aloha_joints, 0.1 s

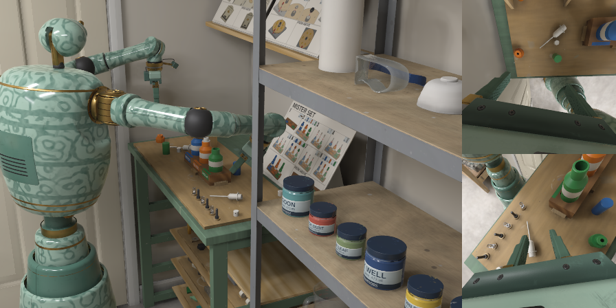R joints 91 91 -95 75 -93 118 20, 329 -540 120, -11 60 -79, 98 19 1, 42. L joints 100 -2 -72 52 129 -133 53, 568 -8 233, 1 0 -100, -76 -64 0, 110. Torso joints 320. Base. Camera -1301 -1531 873, 80 49 -35, 53 -85 0
[1.742, -0.042, -1.255, 0.914, 2.256, -2.322, 0.922, 1.00, 1.584, 1.595, -1.665, 1.306, -1.631, 2.065, 0.357, 0.38, 0.320, 0.000, 0.000, 0.000]

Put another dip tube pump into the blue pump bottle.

[1.742, -0.043, -1.255, 0.911, 2.255, -2.322, 0.921, 1.00, 1.542, 1.638, -1.685, 1.298, -1.663, 1.952, 0.323, 0.39, 0.320, 0.000, 0.000, 0.000]
